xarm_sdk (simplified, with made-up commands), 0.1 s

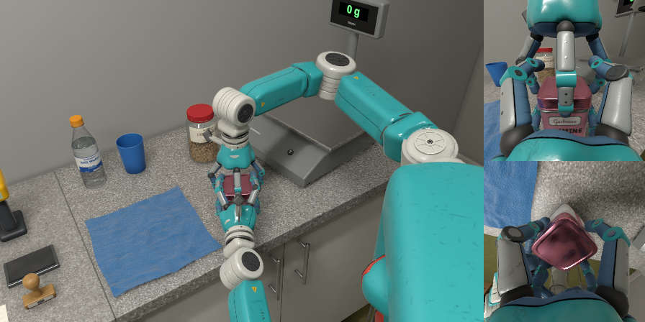R 442 -293 111, 0 1 -100, -96 -29 -1, 79, tips 0 -47 123, 47 0 123, 0 46 123, -46 0 123. L 439 -281 117, 27 -95 16, -71 -9 69, 98, tips 0 53 124, 46 0 124, 0 -58 123, -59 0 123. Camera 245 425 750, 20 -77 -60, -97 -23 -3
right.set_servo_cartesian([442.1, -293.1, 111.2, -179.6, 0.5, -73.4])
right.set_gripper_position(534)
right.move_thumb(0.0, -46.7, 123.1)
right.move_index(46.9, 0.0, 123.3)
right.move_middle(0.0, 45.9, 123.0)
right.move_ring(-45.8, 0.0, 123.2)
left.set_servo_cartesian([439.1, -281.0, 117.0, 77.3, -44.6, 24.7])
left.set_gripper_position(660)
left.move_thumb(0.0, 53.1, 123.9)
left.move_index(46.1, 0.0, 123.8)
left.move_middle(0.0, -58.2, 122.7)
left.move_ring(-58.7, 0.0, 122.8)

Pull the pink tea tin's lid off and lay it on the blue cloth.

right.set_servo_cartesian([442.1, -293.6, 110.8, -179.6, 0.5, -73.4])
right.set_gripper_position(435)
right.move_thumb(0.0, -39.7, 123.1)
right.move_index(26.9, 0.0, 120.3)
right.move_middle(0.0, 25.9, 120.0)
right.move_ring(-26.8, 0.0, 120.3)
left.set_servo_cartesian([438.9, -281.0, 117.4, 77.2, -44.7, 24.7])
left.set_gripper_position(553)
left.move_thumb(0.0, 51.4, 123.5)
left.move_index(52.0, 0.0, 123.3)
left.move_middle(0.0, -47.2, 122.7)
left.move_ring(-47.7, 0.0, 122.8)
